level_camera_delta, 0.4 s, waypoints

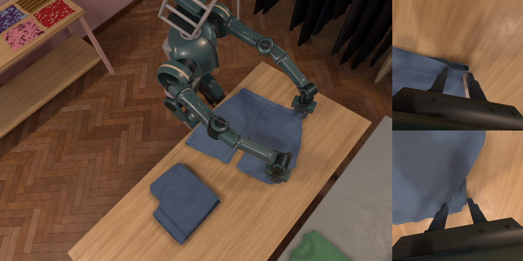R 214 1311 437, -3 100 0, 88 2 -48, 47. L 398 1312 789, 0 100 0, 87 0 -50, 44. Base. Camera 2135, -11 87 48, 99 12 0

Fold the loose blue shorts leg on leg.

R500504500500500500500 L500502500500500500500 B500500500
